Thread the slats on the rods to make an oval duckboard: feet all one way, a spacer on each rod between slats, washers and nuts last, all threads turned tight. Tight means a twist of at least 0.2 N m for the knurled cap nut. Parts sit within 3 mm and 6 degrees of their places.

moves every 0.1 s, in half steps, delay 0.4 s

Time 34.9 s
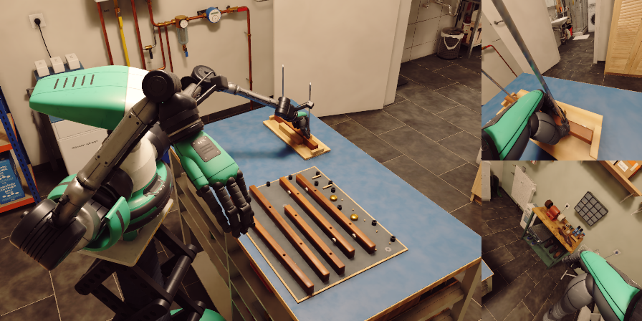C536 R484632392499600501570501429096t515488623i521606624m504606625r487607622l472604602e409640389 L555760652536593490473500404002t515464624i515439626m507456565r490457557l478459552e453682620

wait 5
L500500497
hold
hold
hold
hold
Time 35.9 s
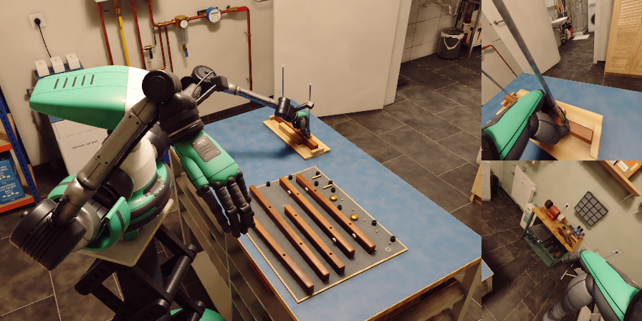C536 R484632392499600501570501429096t515488623i521606624m504606625r487607622l472604602e409640389 L555760652536593490473501404002t515464624i515439626m507456565r490457557l478459552e453683620

L501500499
hold
hold
L500496497
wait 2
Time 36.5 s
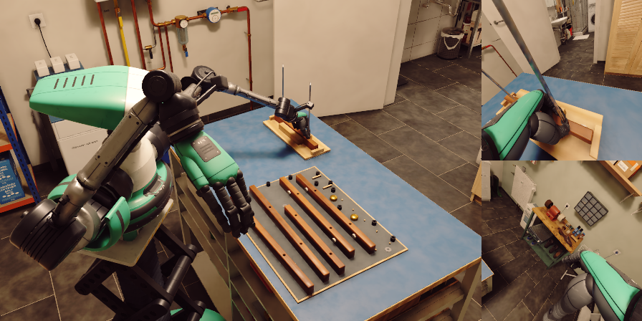C536 R484632392499600501570501429096t515488623i521606624m504606625r487607622l472604602e409640389 L555761652535593490472500404002t515464624i515439626m507456565r490457557l478459552e453683620

L500498497t501495499i501510497
L500500497
hold
L500502497
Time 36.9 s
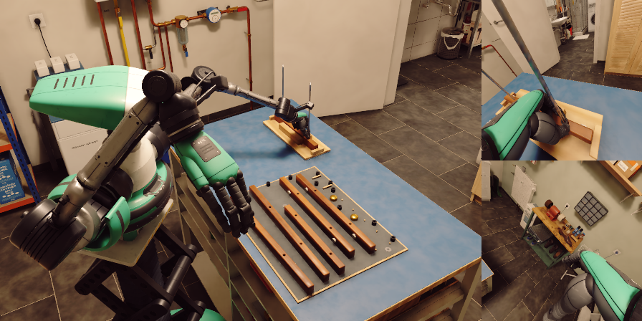C536 R484632392499600501570501429096t515488623i521606624m504606625r487607622l472604602e409640389 L555761652535593490473500404002t515464624i515439626m507456565r490457557l478459552e453683620

L500502497
hold
hold
L500500500
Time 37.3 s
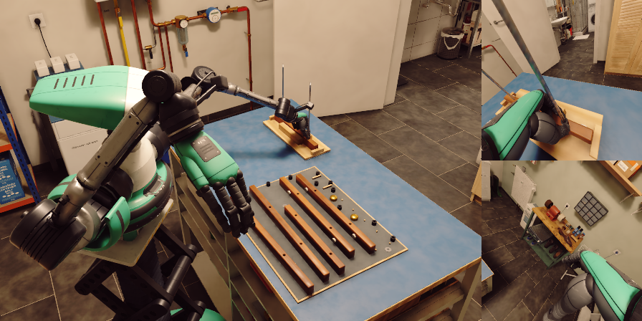C536 R484632392499600501570501429096t515488623i521606624m504606625r487607622l472604602e409640389 L555761652536593490473501404002t515465624i515439626m507456565r490457557l478459552e453683620

hold
hold
hold
Lt500496499i501506499
L500500497t500499500i500501500
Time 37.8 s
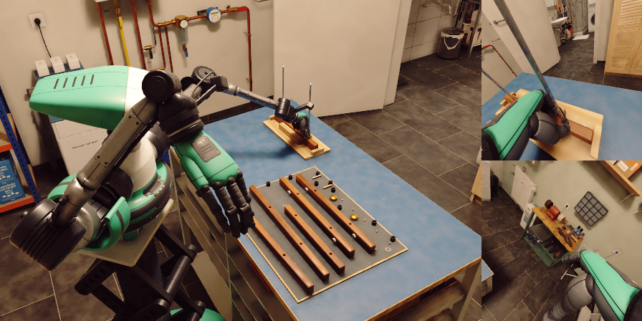C536 R484632392499600501570501429096t515488623i521606624m504606625r487607622l472604602e409640389 L555761652536593490472501404002t515465625i515439626m507456565r490457557l478459552e453683620

L501500496t500501500i500499500
Lt500502500i500499500
Lt500503500i500499499
Lt500503500i500499499
Lt500507500i500494499m500500502r500500502l500500502
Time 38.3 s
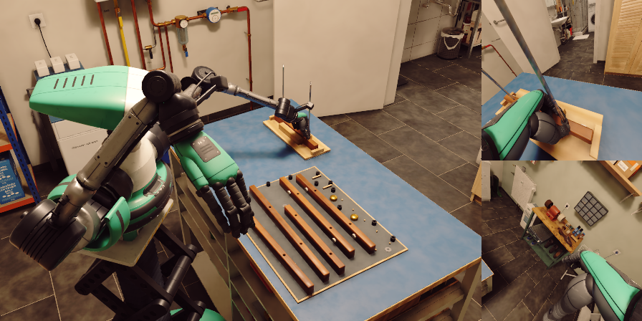C536 R484632392499600501570501429096t515488623i521606624m504606625r487607622l472604602e409640389 L555761652535593490472500404004t515465625i515437626m507456565r490457557l478459552e453683620

Lm500501505l500500503
Li500497500m500500504r501503504l500501503
Li500501500m500500502r500501503
L494498503m500500502l500500502
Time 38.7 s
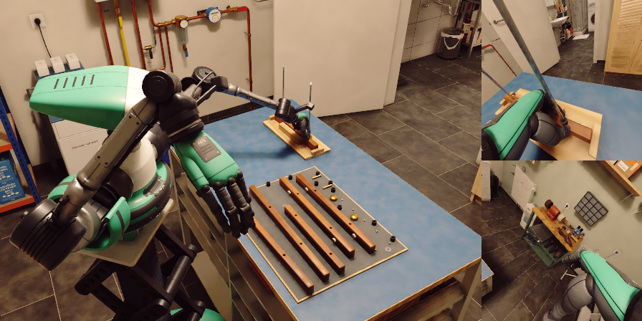C536 R484632392499600501570501429096t515488623i521606624m504606625r487607622l472604602e409640389 L555761652535593490472500404009t515469625i515434625m507456565r490457558l478459553e454683620

L484496504r500500502l500500502
L472490500497502500500m500500505r500501505l501501503
L460480489m500501503r500501503l501501503
L460474469499504501500m500500502r500500502
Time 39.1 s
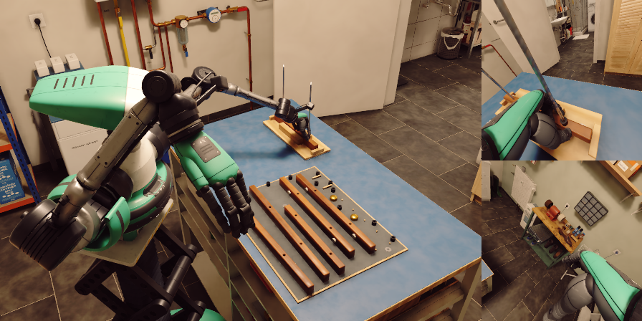C536 R484632392499600501570501429096t515488623i521606624m504606625r487607622l472604602e409640389 L555761652535593490472500404014t515473625i515432625m507457569r490459562l478460556e453683620

L473474442499506501500m500499501r500500501
L494478421500510500500
L520486405500512500500
L539494398500514500500
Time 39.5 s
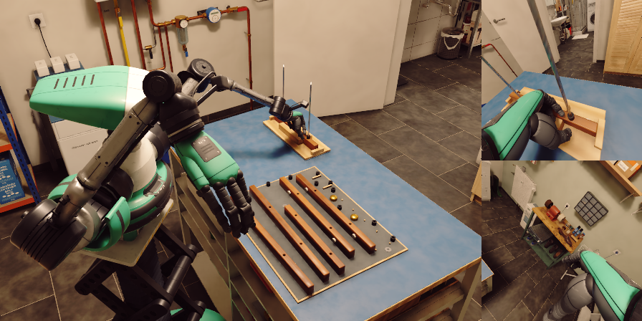C536 R484632392499600501570501429096t515488623i521606624m504606625r487607622l472604602e409640389 L548757650536593489471500404014t515474625i515432625m507457573r490460565l479461559e449673621

L547498392500516500500
L550498392500516500500
L550498392500516500500
L550500392499516499500
